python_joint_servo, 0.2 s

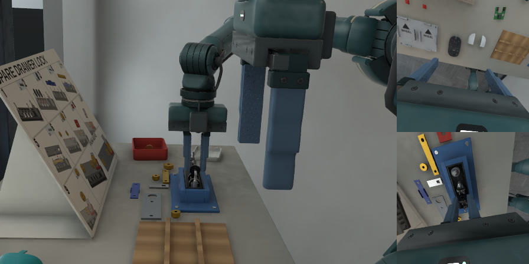R joints 98 40 -109 103 -86 75 -29, 455 -168 67, 0 1 -100, -100 0 0, 20. L joints -31 128 35 99 121 -84 28, 438 342 253, 0 0 -100, 0 -100 0, 110. Torso joints 346. Base. Camera 521 709 360, -8 -97 -25, -100 7 5
right.servo_j([1.713, 0.699, -1.901, 1.792, -1.508, 1.312, -0.509])
right.gripper.move(0.020)
left.servo_j([-0.533, 2.229, 0.607, 1.724, 2.117, -1.462, 0.487])
left.gripper.move(0.110)
torso.move(0.346)
base.move(0.000, 0.000, 0.000)

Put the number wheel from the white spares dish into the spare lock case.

right.servo_j([1.705, 0.699, -1.904, 1.787, -1.514, 1.305, -0.520])
right.gripper.move(0.018)
